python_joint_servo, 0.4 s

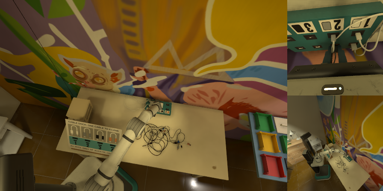R joints -5 67 67 45 20 -64, 846 116 797, 50 28 -82, -49 87 0, 14. Torso joints 511. Base. Camera 173 -166 2194, 41 26 -87, 62 -78 6
arm.servo_j([-0.080, 1.163, 1.163, 0.782, 0.345, -1.117])
arm.gripper.move(0.014)
torso.move(0.511)
base.move(0.000, 0.000, 0.000)

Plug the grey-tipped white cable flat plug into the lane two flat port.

arm.servo_j([-0.081, 1.180, 1.149, 0.763, 0.349, -1.097])
arm.gripper.move(0.000)
